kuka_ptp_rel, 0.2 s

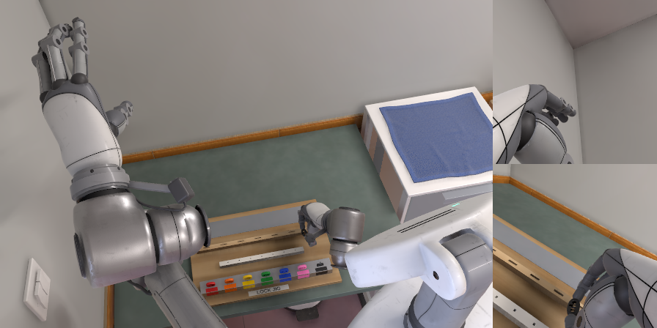R joints -1 29 -34 124 -10 -80 72, 497 -233 54, 14 17 -98, 90 -43 5, 9, tips 17 32 122, 18 69 124, 7 47 73, -11 45 65. L joints 83 10 15 137 17 -101 37, 504 146 853, 77 -62 -17, -35 -19 -92, 104, tips 9 10 133, 25 -112 135, 6 -113 135, -11 -113 131. Torso joints 811. Base. Camera -7 313 1235, 52 -39 -76, -66 -75 -8

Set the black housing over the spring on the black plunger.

R: PTP_REL {A1 3.58, A2 4.83, A3 -7.61, A4 2.65, A5 -0.44, A6 -3.65, A7 -11.55}
R: GRIP(0.0)
R: SET_thumb({thumb_x 0.0, thumb_y 1.3, thumb_z -0.1})
R: SET_index({index_x 0.7, index_y -1.4, index_z -0.9})
R: SET_middle({middle_x 0.0, middle_y 0.5, middle_z -1.0})
L: PTP_REL {A1 0.06, A2 -0.01, A3 -0.06, A4 0.01, A5 -0.05, A6 -0.05, A7 0.03}
